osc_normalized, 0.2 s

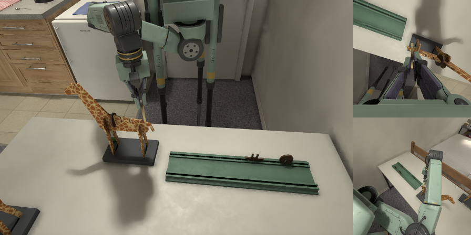R 577 -214 279, 0 1 -100, 8 -100 -1, 5. Base. Camera 1120 -151 704, -72 6 -69, 13 99 -5

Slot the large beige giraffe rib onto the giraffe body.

[-0.057, -0.213, 0.074, -0.004, -0.011, -0.211, 1.00, 0.000, 0.000, 0.000]
